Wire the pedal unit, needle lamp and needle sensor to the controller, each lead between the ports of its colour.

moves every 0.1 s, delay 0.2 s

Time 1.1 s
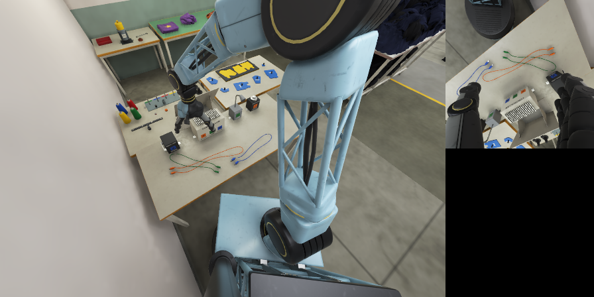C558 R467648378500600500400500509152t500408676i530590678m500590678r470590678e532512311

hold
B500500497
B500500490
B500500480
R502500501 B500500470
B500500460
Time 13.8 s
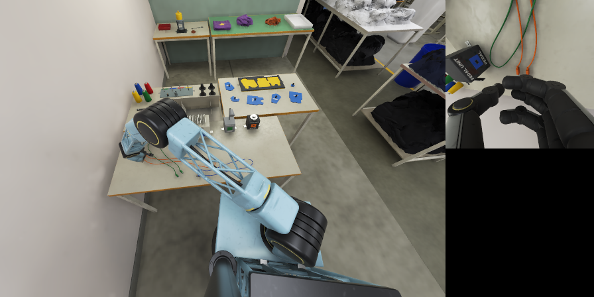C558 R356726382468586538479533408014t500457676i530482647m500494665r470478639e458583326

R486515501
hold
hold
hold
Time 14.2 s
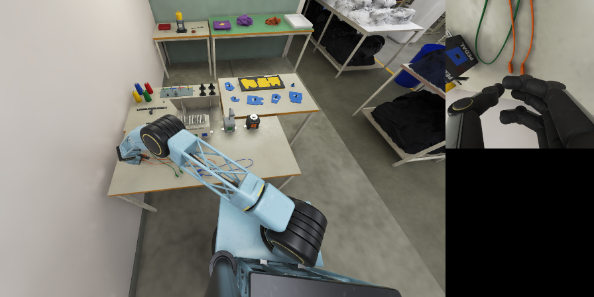C558 R347735382467586538479533408014t500457676i530482647m500494665r470478639e453601327

R500500500
hold
hold
R500499500
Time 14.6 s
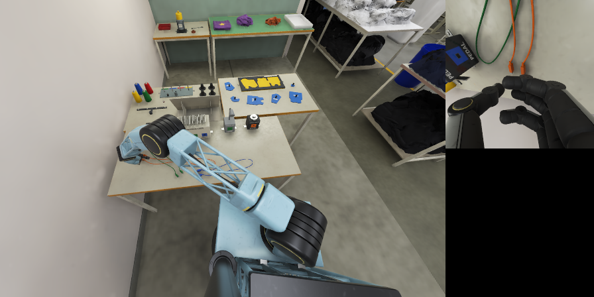C558 R347735382467586538479533408014t500457676i530482647m500494665r470478639e453600327

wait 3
R501516500
R501533501
R501545501
R500543501
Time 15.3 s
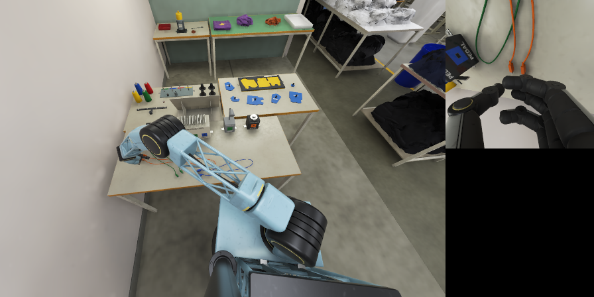C558 R346737382467586538479533408014t500457676i530482647m500494665r470478639e452602327

R502534500
R501523500
R500511500
R501504500
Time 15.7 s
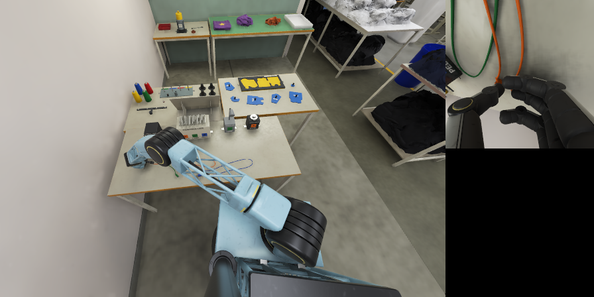C558 R347755382467586538479533408014t500457676i530482647m500494665r470478639e450617326

Ri500501502
hold
Ri500501503
R501501501i500502504
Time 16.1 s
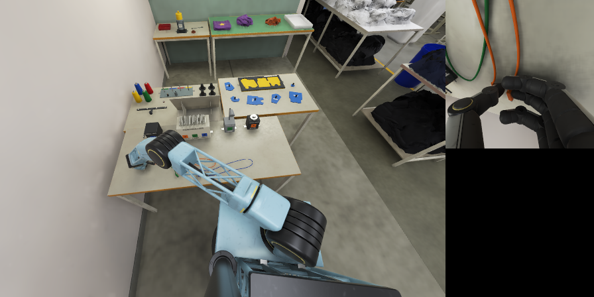C558 R347757382467586538479533408014t500457676i530481646m500494665r470478639e449620326

R501502501
Ri500503503
Ri500503501
hold
Ri500504500
Rt500512500
Rt500517502
Rt500517501i500502503
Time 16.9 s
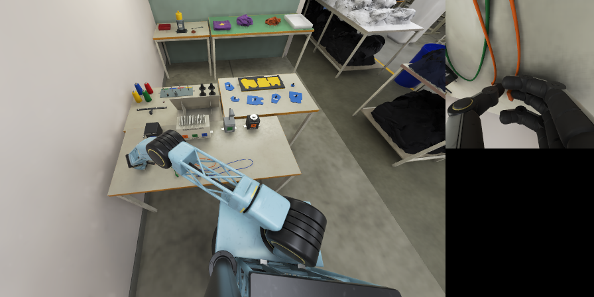C558 R347757383467586538479533408014t500457676i530482646m500494665r470478639e449620326

Rt500517501i500501505
R500504498t500519500i500499503
Rt500521498i500498499
R499506496t500523495m500497498
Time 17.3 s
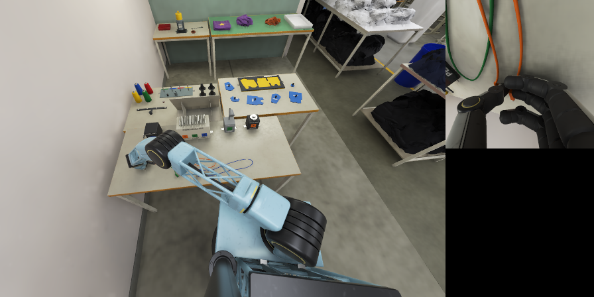C558 R347757383467586539479534408004t500468679i530484650m500495666r470478639e449619326

Rm500495497
R499507496i500499499m500492496
Ri500499499m500489494
Rm500487493
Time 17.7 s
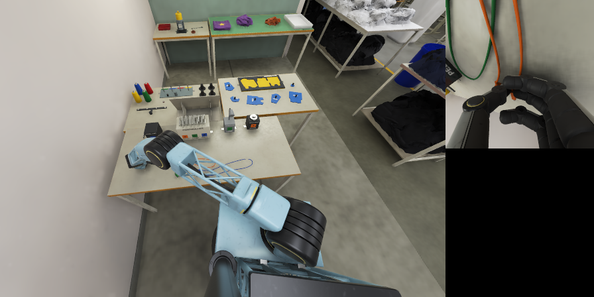C558 R347756383467585540479535409003t500472680i530482648m500498667r470478639e448619325

Rm500487492
Rm500486491
R499506497m500486490
R499499497t500520495
R500490497
R501480500
R501474501499500501500m500485490
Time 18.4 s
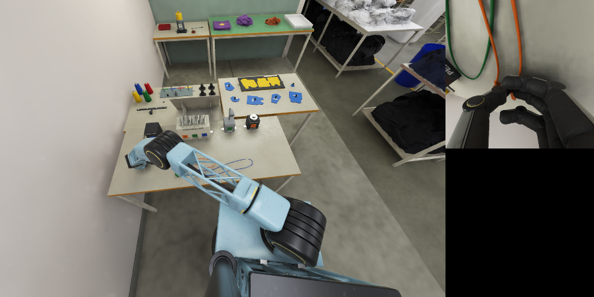C558 R347756382467586539479534408002t500473680i530482648m500498667r470478639e449617325

R501482500m500485490
hold
Rm500485490
hold
